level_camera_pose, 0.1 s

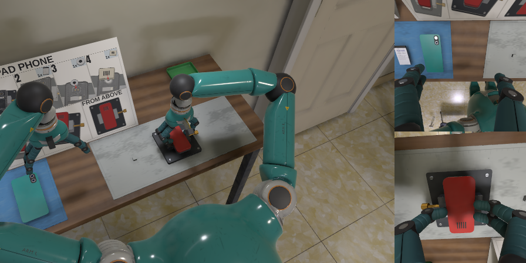R 35 964 689, 0 100 -1, -88 0 -48, 43, tips 0 -30 130, 12 30 131, -12 30 131. L -282 842 511, 0 100 0, 91 0 43, 126, tips 0 75 145, 12 -74 147, -12 -74 147. Base. Camera 1001, 8 80 59, 99 -10 0
R509741422500600499412500452043t500500500i500500500m500500500 L429711378500600500591500543126t500500500i500500500m500500500 B500500500

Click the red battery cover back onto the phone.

R509741422500600499412500452048t500497500i500503501m500503501 L430711378
